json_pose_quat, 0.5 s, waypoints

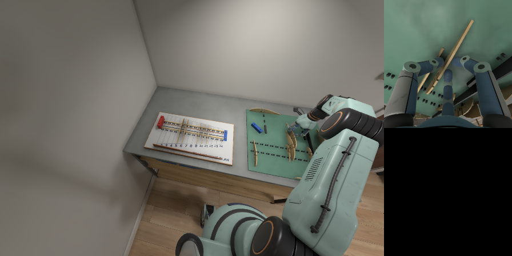R 588 -322 36, 0 5 -100, 4 -100 -5, 20, tips 0 -18 146, 16 9 147, -15 9 146. Base. Camera 37 224 737, 53 11 -84, 20 -98 0
{"arm": {"position": [0.588, -0.322, 0.036], "rotation": [0.027, -0.999, -0.021, 0.000], "gripper": 0.020, "thumb": [0.000, -0.018, 0.146], "index": [0.016, 0.009, 0.147], "middle": [-0.015, 0.009, 0.146]}, "base": [0.000, 0.000, 0.000]}

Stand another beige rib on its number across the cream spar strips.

{"arm": {"gripper": 0.003, "thumb": [0.000, -0.010, 0.146], "index": [0.007, 0.004, 0.147], "middle": [-0.008, 0.004, 0.146]}}
